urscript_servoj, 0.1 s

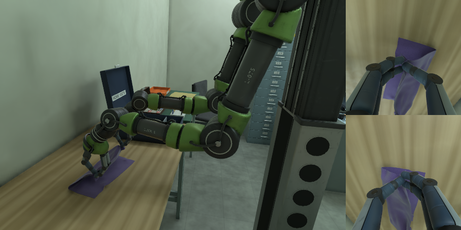R joints -14 9 86 -12 -53 -162, 596 -112 897, 6 2 -100, -100 1 -6, 0, tips 0 -6 145, 12 3 146, -12 3 146. L joints -10 8 87 -9 -52 -165, 597 142 897, 7 -1 -100, 100 3 7, 0, tips 0 6 141, 12 -6 144, -12 -6 144. Torso joints 745. Base. Camera 219 775 1356, 15 -94 -31, -98 -17 5
servoj([-0.2416, 0.1607, 1.5020, -0.2015, -0.9215, -2.8255]) # right
rq_move(255) # right
set_thumb([0.000, -0.006, 0.145]) # right
set_index([0.012, 0.003, 0.146]) # right
set_middle([-0.012, 0.003, 0.146]) # right
servoj([-0.1794, 0.1431, 1.5243, -0.1649, -0.9145, -2.8802]) # left
rq_move(255) # left
set_thumb([0.000, 0.006, 0.141]) # left
set_index([0.012, -0.006, 0.144]) # left
set_middle([-0.012, -0.006, 0.144]) # left
set_torso([0.745])
set_base([0.000, 0.000, 0.0000])

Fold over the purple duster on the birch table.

servoj([-0.2430, 0.1606, 1.5025, -0.2080, -0.9197, -2.8180]) # right
set_thumb([0.000, 0.024, 0.125]) # right
set_index([0.012, -0.018, 0.133]) # right
set_middle([-0.012, -0.022, 0.132]) # right
servoj([-0.1792, 0.1458, 1.5227, -0.1645, -0.9152, -2.8813]) # left
set_thumb([0.000, -0.014, 0.129]) # left
set_index([0.012, 0.012, 0.135]) # left
set_middle([-0.012, 0.012, 0.135]) # left
